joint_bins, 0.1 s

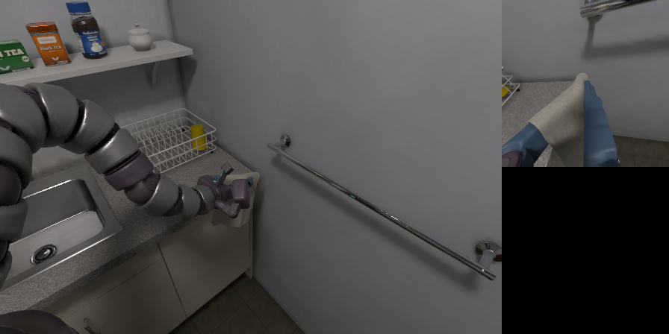R joints -12 15 -23 34 -165 21 39, 692 178 1029, 89 24 -40, 23 -97 -6, 2. Torso joints 281. Camera 280 -316 1594, 52 60 -61, 76 -65 0

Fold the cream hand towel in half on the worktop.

133 129 122 126 128 129 135 0 128
